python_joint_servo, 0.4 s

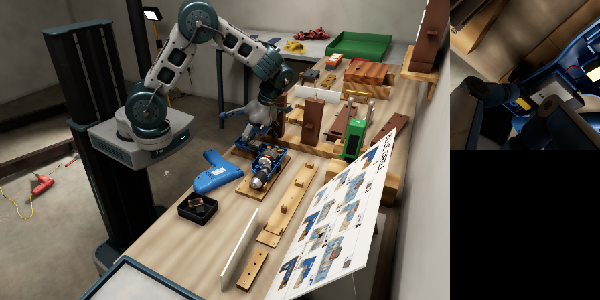R joints 20 -66 29 104 -26 60 150, 372 229 69, -35 -5 -94, 12 -99 0, 25, tips 0 -22 158, -24 0 99, 0 22 158, -124 0 138. Torso joints 577. Base. Camera 884 -538 624, -53 65 -55, 79 61 -3
arm.servo_j([0.353, -1.148, 0.509, 1.823, -0.454, 1.054, 2.615])
arm.gripper.move(0.025)
arm.move_thumb(0.000, -0.022, 0.158)
arm.move_index(-0.024, 0.000, 0.099)
arm.move_middle(0.000, 0.022, 0.158)
arm.move_ring(-0.124, 0.000, 0.138)
torso.move(0.577)
base.move(0.000, 0.000, 0.000)

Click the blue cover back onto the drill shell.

arm.servo_j([0.383, -1.222, 0.409, 1.871, -0.380, 1.044, 2.589])
arm.move_thumb(0.000, -0.022, 0.157)
